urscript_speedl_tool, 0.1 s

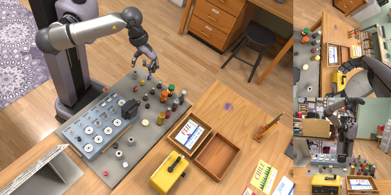R 55 668 590, -24 95 -20, 97 23 -8, 54, tips 13 5 105, 20 71 105, 5 73 105, -8 33 55. Base. Camera 1089, 9 82 56, 99 -11 0

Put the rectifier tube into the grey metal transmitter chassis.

speedl(in_tool([0.146, 0.214, -0.013, -0.09, 0.21, 0.41]), a=5)
rq_move(129)
set_thumb([0.005, 0.105, -0.015])
set_index([-0.005, -0.053, -0.004])
set_middle([0.000, -0.044, -0.010])
set_ring([0.000, 0.005, -0.010])
set_base([0.000, 0.000, 0.00])
